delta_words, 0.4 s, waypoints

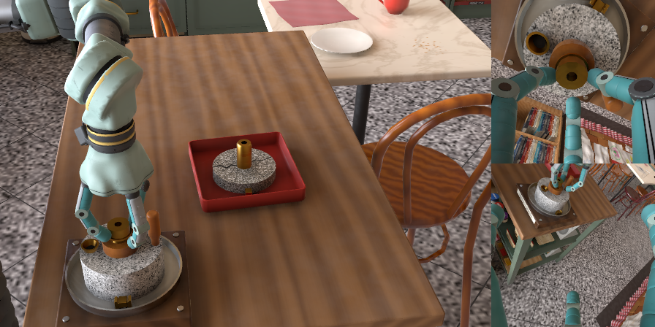R -353 462 410, 59 39 70, 77 -1 -64, 142, tips 0 -82 147, 71 41 147, -71 41 147. L -169 599 697, 0 100 0, 37 0 93, 34, tips 0 25 147, 23 -14 147, -20 -11 146. Base. Camera 1589, 0 57 82, 100 0 0

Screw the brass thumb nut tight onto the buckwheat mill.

R near 1 L right 4 up 1 away 30 tipaway 0 close 9t500499499i495501498m500500500 B500500500
